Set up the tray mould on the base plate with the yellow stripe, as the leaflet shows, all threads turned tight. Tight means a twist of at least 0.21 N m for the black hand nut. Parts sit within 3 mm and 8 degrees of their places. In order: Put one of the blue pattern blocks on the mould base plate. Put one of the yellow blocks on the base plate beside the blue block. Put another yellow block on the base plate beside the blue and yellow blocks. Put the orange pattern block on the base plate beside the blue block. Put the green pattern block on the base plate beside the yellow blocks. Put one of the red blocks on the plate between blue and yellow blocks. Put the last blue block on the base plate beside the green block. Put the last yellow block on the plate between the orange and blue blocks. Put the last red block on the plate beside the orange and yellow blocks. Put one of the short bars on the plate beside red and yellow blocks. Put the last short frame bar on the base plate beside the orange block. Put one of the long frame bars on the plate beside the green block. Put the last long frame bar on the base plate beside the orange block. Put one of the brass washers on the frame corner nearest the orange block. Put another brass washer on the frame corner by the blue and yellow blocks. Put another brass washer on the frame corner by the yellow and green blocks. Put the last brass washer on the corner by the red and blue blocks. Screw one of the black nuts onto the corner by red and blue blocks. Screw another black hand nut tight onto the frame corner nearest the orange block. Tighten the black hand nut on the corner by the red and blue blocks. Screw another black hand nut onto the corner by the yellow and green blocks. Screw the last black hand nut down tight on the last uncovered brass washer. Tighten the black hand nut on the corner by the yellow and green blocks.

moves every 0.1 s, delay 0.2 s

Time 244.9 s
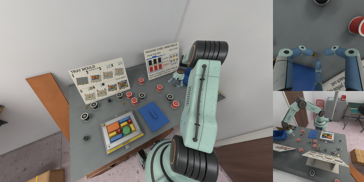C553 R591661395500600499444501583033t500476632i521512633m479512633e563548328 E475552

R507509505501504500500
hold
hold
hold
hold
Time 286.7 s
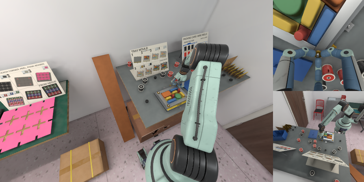C553 R596663394501600500459501591016t500483633i513507632m487507633e567551329 E475552

R500502500
R500501500
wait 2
Rt500501499i499499499m501499499
Rt500499500i499500500m501500500
Rt500498500i502501500m498501500
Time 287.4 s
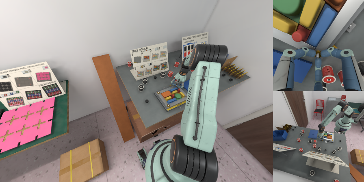C553 R596665394501600500459501591016t500483633i513507632m487507633e567552330 E475552

Rt500495500i504502500m496502500
Ri505503500m494503500
Rm496503500
hold
hold
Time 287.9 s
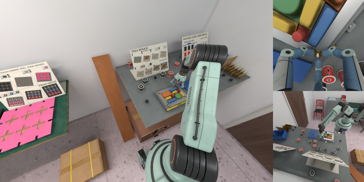C553 R596665394501600500459501591023t500479632i517509632m483509633e567552330 E475552

hold
hold
R500494500
R500488500500500501500
R500486500
R500488500
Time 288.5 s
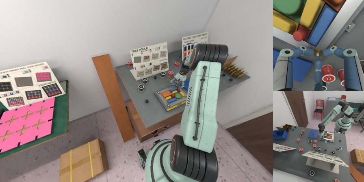C553 R596663394501600500459501591027t500478632i519510632m481511633e567551329 E475552

R500492500
hold
hold
hold
Rt500498503i503502503m498501502
Rt500485511i513508511m487508510
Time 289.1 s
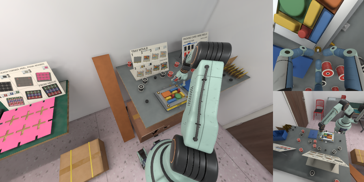C553 R596659394500600500459500591027t500478632i519510632m481511633e567548328 E475552

Rt500465516i532519516m468519516
Rt500452511i544526511m456526511
Rt500462503i538522503m462522503
Rt500475497i522513497
hold
